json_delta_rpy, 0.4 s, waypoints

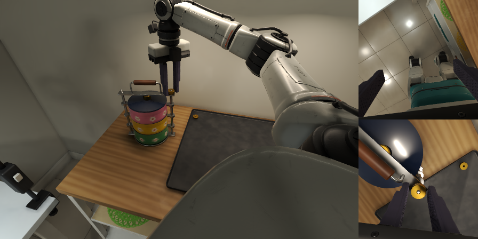R 489 -496 230, 0 0 -100, -33 -94 0, 34. L 332 68 470, 0 0 -100, 0 -100 0, 128. Base. Head -53 39. Camera 122 -68 549, 47 -62 -63, -79 -61 0

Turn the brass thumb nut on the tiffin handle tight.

{"right": {"position": {"x": -0.1, "y": -0.1, "z": -0.2}, "rotation": {"roll": 0.1, "pitch": 0.0, "yaw": 50.9}}, "left": {"position": {"x": 0.1, "y": 0.0, "z": -0.4}}}
